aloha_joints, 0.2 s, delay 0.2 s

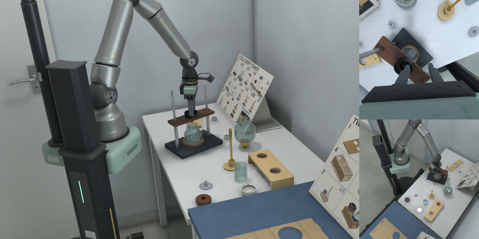R joints 18 23 -19 128 16 32 24, 356 -219 202, 0 3 -100, -96 -27 0, 49. Torso joints 550. Base. Camera -1237 -926 954, 82 40 -41, 40 -91 -9
[0.318, 0.401, -0.340, 2.238, 0.283, 0.560, 0.421, 0.44, 0.550, 0.000, 0.000, 0.000]

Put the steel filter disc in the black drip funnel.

[0.610, 0.470, -0.287, 2.305, 0.359, 0.479, 0.100, 0.32, 0.550, 0.000, 0.000, 0.000]
